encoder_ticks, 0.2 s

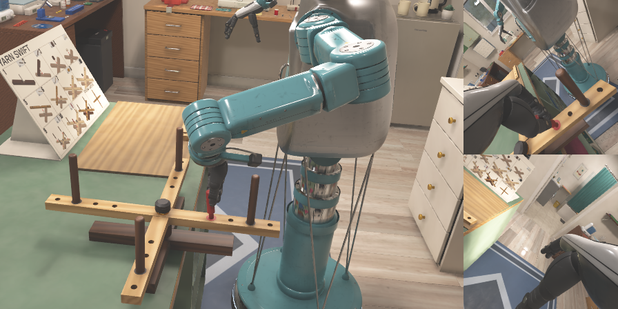R joints 44 124 -49 138 80 -33 38, 349 -419 1016, 0 0 -100, 100 0 0, 96, tips 15 -12 123, 21 106 124, 4 106 125. L joints 81 110 -92 88 132 -84 -114, 227 561 930, 1 1 -100, -13 99 1, 2, tips 15 -36 124, 22 -46 124, 6 -60 126. Torso joints 289. Base. Camera 75 1348 1436, 14 -88 -46, -98 -19 8
2554,3459,1490,3621,2954,1672,2479,96,15,-12,123,21,106,124,4,106,125,2965,3305,999,3051,3554,1090,753,2,15,-36,124,22,-46,124,6,-60,126,289,0,0,2048

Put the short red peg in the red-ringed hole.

2554,3459,1490,3620,2954,1671,2479,96,15,-12,123,21,106,124,4,106,125,2963,3299,984,3047,3556,1103,744,0,15,-44,122,23,-48,124,6,-54,123,289,0,0,2048
